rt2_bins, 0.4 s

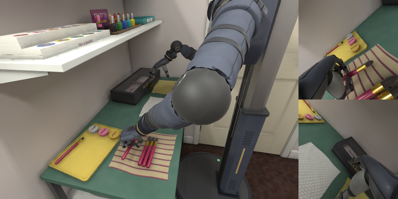R 384 -192 614, 0 0 -100, 99 16 0, 96, tips 15 -12 123, 21 106 124, 4 106 125, -13 107 122, -28 104 102. L 417 308 497, 9 0 -100, -99 6 -9, 2, tips 17 -34 106, 18 -58 108, 7 -45 65, -10 -41 58, -21 -41 52. Base. Camera 184 770 1021, 24 -83 -50, -97 -25 -6

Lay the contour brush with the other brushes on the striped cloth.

0 128 128 128 128 128 128 0 128 128 128 128 128 128 128 128 128 128 128 128 128 128 128 86 118 123 127 128 132 254 128 128 128 128 128 128 128 128 128 128 128 128 128 128 128 128 128 128
